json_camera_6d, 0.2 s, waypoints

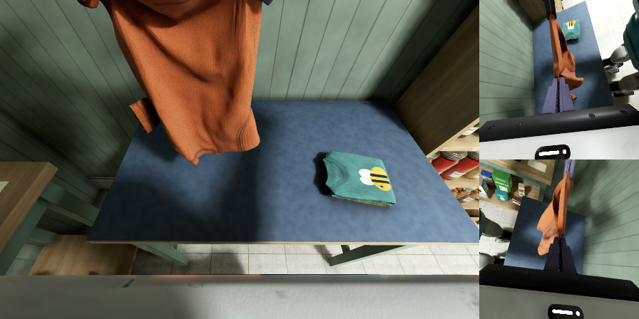R 31 -198 208, -57 28 77, 0 -94 35, 3. L -180 -202 207, 58 29 77, 0 94 -35, 3. Base. Head 0 54. Camera 480, 0 -58 -81
{"right": {"position": [0.031, -0.198, 0.208], "rotation": [-0.821, -0.204, -0.534, 0.005, -0.937, 0.350], "gripper": 0.003}, "left": {"position": [-0.180, -0.202, 0.207], "rotation": [0.818, -0.203, -0.539, 0.000, 0.936, -0.353], "gripper": 0.003}, "base": [0.000, 0.000, 0.000], "head": [-0.002, 0.950]}

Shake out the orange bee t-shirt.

{"right": {"position": [0.031, -0.198, 0.207], "rotation": [-0.820, -0.202, -0.535, 0.004, -0.937, 0.349], "gripper": 0.001}, "left": {"position": [-0.180, -0.202, 0.206], "rotation": [0.818, -0.203, -0.539, 0.001, 0.936, -0.352], "gripper": 0.000}, "base": [-0.001, 0.000, 0.000], "head": [-0.001, 0.950]}
